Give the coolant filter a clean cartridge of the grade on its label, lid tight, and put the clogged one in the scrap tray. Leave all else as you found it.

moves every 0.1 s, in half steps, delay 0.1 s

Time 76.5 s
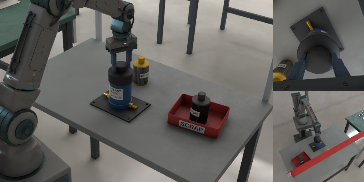C533 R494699588499600499409499459050e446605524

R500500504501610498500
R500500504501610498500
R501500503502610496500
R503500503502610496500
R503498503501608498500
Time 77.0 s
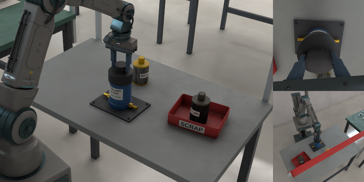C533 R494699588499600500416499555050e442605528

R503498503499608497500
R503498503499610497500
R503498503499610497500
R503498503499610497500
R502498501499610497500
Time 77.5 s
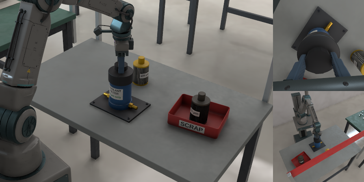C533 R494700589499600500500500600050e438606531

R502498501499610497500
R502498501499610497500
R502498501501610498500e475508522
R502498501501608498500
R500498500501608498500
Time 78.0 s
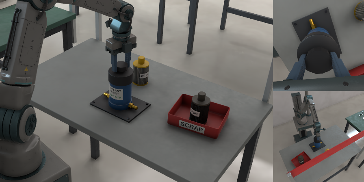C533 R494700589500600500584500555050e433607535

R500498500501602498500
R500498500501592498500
R500498500501578498500
R500498500501564498500
R500498500501550498500
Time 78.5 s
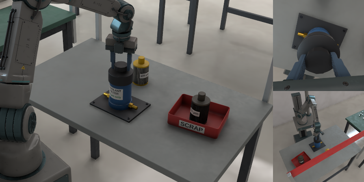C533 R494700589499600500596501471050e429609540

R500498500501540498500
R498498499501532498500
R498498499498526499500
R498498499498522499500
R498498499500518500500
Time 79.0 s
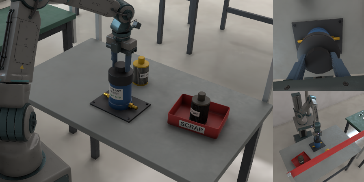C533 R494700589500600500581500441050e427610542

R498498499501514498500
hold
hold
R497498501500510500500
R497498501500516500500
